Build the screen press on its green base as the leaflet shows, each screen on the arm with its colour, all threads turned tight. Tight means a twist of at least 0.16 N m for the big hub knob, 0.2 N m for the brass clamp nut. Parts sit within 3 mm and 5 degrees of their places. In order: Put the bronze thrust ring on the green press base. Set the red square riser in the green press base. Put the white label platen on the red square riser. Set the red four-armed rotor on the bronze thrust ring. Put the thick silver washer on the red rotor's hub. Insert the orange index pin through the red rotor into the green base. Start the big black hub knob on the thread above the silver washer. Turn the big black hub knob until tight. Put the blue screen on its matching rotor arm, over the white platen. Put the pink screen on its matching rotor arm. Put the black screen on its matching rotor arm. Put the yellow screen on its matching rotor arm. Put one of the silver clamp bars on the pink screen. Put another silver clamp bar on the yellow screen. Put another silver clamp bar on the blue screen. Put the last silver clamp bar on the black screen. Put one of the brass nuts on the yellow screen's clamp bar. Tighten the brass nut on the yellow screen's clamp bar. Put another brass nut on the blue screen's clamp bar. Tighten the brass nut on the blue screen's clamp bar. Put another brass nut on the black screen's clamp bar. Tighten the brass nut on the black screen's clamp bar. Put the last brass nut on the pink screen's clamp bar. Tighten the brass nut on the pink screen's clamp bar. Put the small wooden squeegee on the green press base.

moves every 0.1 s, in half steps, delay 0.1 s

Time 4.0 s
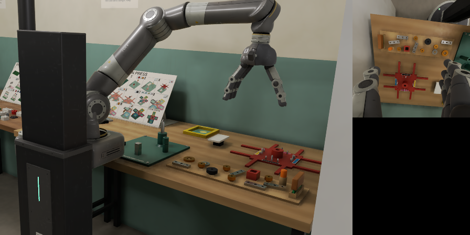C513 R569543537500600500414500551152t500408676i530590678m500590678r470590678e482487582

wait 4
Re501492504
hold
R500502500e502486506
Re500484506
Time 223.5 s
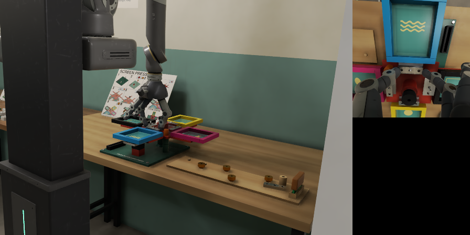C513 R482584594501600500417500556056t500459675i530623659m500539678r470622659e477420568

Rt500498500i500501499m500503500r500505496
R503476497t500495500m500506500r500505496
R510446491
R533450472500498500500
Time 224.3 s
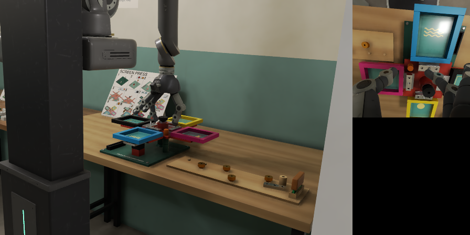C513 R496577583501600500415501553068t500453675i530625657m500545678r470624657e486412557

R578514432500496500500
R579516433499496498500
R581516433499496498500
R581514433499496498500
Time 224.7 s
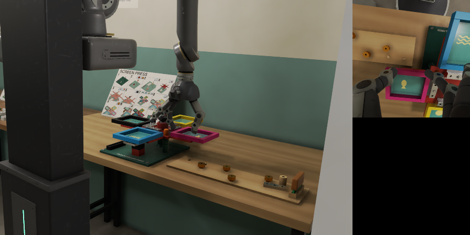C513 R514580568501600500413501550069t500453675i530625657m500545678r470625657e500415547

R581514433498496499500
R580514431498496501500
R579514433500496500500
R579514433499496498500
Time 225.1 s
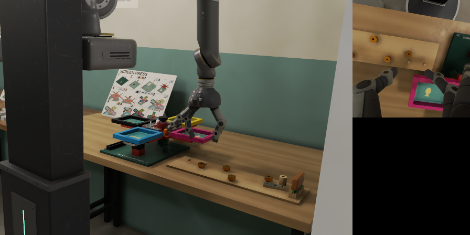C513 R532583553501600499412501547069t500453675i530625657m500545678r470625657e513419533

R579514433499496498500
R579514435499496498500
R581516433499496498500
R581516433
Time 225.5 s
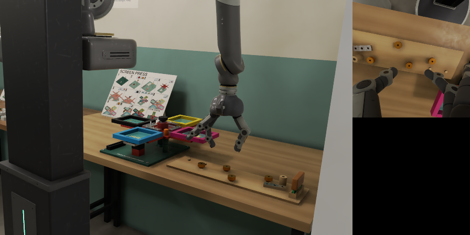C513 R550587538502600499410502544069t500453675i530625657m500545678r470625657e523424516

R580514431499496498500
R579514433
R579514433499496498500
R577518436499496498500
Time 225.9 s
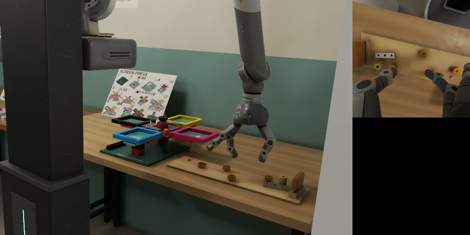C513 R568590524502600499409503541069t500453675i530625657m500545678r470625657e529432500

R573526437499496498500
R556534455
R530538475501498498500
R510528493
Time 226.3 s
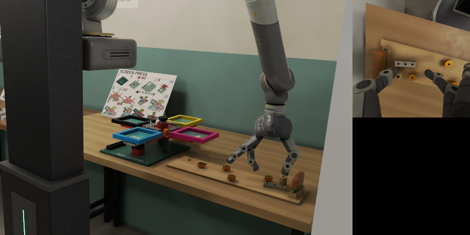C513 R582596512502600499408503539069t500453675i530625657m500545678r470625657e534442488

R502510499499500498500
hold
hold
R498516501
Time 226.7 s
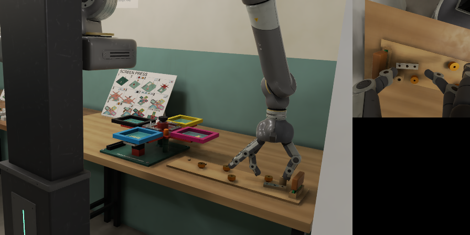C513 R582599511503600499408503538069t500453675i530625657m500545678r470625657e535446487

R499530498
R499530498
R502522499
hold
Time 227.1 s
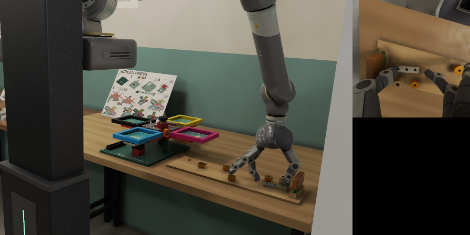C513 R582604511503600499408503538069t500453675i530625657m500545678r470625657e536450488

R501502502
hold
Rt500504501m500496501
Rt500505500m500495500
Rt500505500m500495500
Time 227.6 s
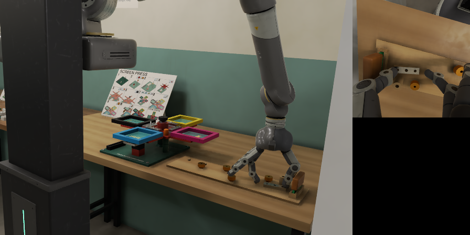C513 R582605511503600499408504538068t500453676i530625657m500544678r470625657e536451488

Rt500505500m500495500
Rt500505500m500495500
Rt500505500m500495500
Rt500499500m500495500
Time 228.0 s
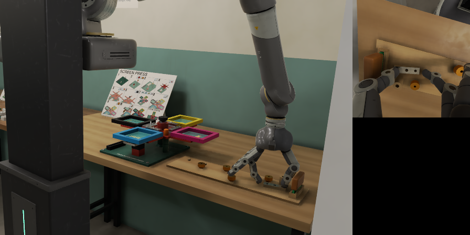C513 R583605511504600499408504538056t500458676i530625657m500538678r470625657e536451488

Rm500495500
Rm500495500
Rm500495500
Rm500495500
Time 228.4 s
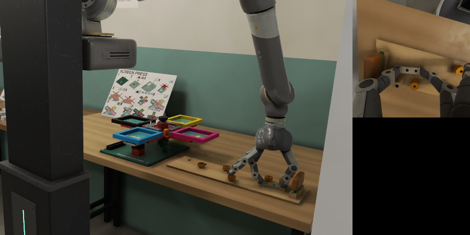C513 R582605511504600499408504538050t500458676i530625657m500532678r470625657e536451489

Rm500499500
Rt500504500i500498501m500494499r500499501
Rt500506499i500495504m500493498r500497503
Ri500493506r500495504
Rt500506499m500493498r500495504
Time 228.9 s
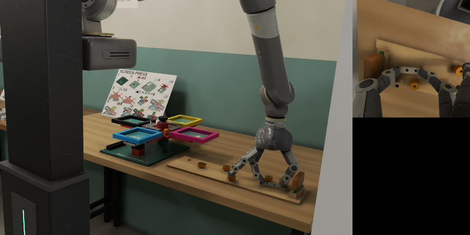C513 R582605511503600499408504538046t500458676i530621660m500528678r470623659e536451488

R498500501i500493505r500496503
R498498501t500507499m500493498r500494504
Ri500495504m500493498r500493505
R500496500t500508499i500494504m500492498r500492506
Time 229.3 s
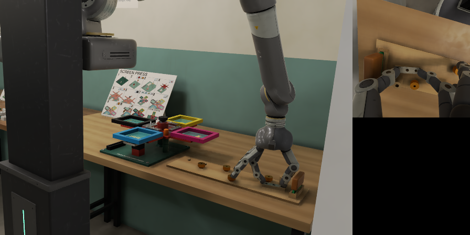C513 R582605511503600499408503538044t500459676i530613666m500526677r470616664e536450488

R500494500t500509499i500493504m500491498r500493505
R500488500i500495503m500489497r500493504
R500484500t500509498i500494503m500487496r500495503
R500478500t500510498i500494503m500486496r500494503
